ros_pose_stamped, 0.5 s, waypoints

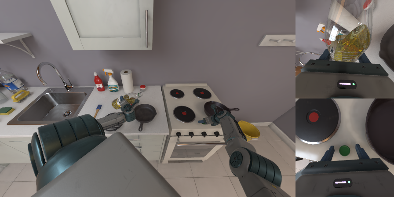R 795 81 21, 24 45 -86, 88 -48 0, 69. L 420 610 153, 42 86 -28, 31 -43 -85, 75. Head 44 42. Camera 115 62 727, 53 51 -68, 69 -72 0
right_pose: {position: {x: 0.7945, y: 0.0805, z: 0.0212}, orientation: {x: -0.831, y: -0.489, z: -0.228, w: 0.137}}
right_gripper: {position: 0.0695}
left_pose: {position: {x: 0.4203, y: 0.6099, z: 0.1533}, orientation: {x: -0.800, y: -0.010, z: -0.272, w: 0.535}}
left_gripper: {position: 0.0755}
head: {pan: 0.767, tilt: 0.737}

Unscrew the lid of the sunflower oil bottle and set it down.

right_pose: {position: {x: 0.7958, y: 0.0807, z: 0.0412}, orientation: {x: -0.827, y: -0.493, z: -0.231, w: 0.138}}
left_pose: {position: {x: 0.4144, y: 0.6170, z: 0.1427}, orientation: {x: -0.779, y: 0.026, z: -0.241, w: 0.578}}
left_gripper: {position: 0.0692}
